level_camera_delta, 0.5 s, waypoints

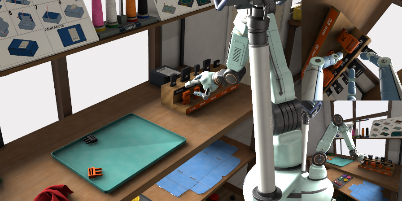R 192 763 1618, -60 52 61, -44 -85 29, 50, tips 0 -33 147, 28 17 147, -28 17 147. Base. Camera 879, 0 46 89, 100 1 0

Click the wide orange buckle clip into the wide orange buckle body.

R408500393489477463511t500495500i505503500m495503500 B500500500
